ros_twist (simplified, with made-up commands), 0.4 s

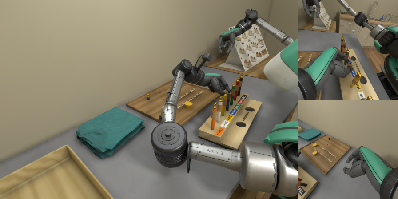R 613 -345 193, -20 54 -82, 94 34 0, 8, tips 15 30 124, 15 64 125, 6 44 74, -10 40 66, -22 39 59. L 426 -49 109, -71 -15 -69, -17 99 -4, 2, tips 15 -35 124, 16 -58 125, 7 -45 62, -10 -43 56, -22 -42 51. Base. Camera 117 637 489, 67 -57 -48, -68 -73 -7

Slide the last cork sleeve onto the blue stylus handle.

right_twist: {linear: {x: 0.000, y: 0.000, z: 0.000}, angular: {x: 0.00, y: 0.00, z: 0.00}}
right_gripper: {position: 0.008}
right_thumb: {thumb_x: 0.000, thumb_y: 0.000, thumb_z: 0.000}
right_index: {index_x: 0.000, index_y: 0.000, index_z: 0.000}
right_middle: {middle_x: 0.000, middle_y: 0.000, middle_z: 0.000}
right_ring: {ring_x: 0.000, ring_y: 0.000, ring_z: 0.000}
right_little: {little_x: 0.000, little_y: 0.000, little_z: 0.000}
left_twist: {linear: {x: 0.001, y: 0.000, z: 0.000}, angular: {x: 0.00, y: 0.00, z: 0.00}}
left_gripper: {position: 0.003}
left_thumb: {thumb_x: -0.008, thumb_y: 0.062, thumb_z: 0.025}
left_index: {index_x: -0.014, index_y: -0.067, index_z: 0.028}
left_middle: {middle_x: 0.000, middle_y: 0.000, middle_z: 0.000}
left_ring: {ring_x: 0.000, ring_y: 0.000, ring_z: 0.000}
left_little: {little_x: 0.000, little_y: 0.000, little_z: 0.000}
cmd_vel: {linear: {x: 0.000, y: 0.000}, angular: {z: 0.000}}
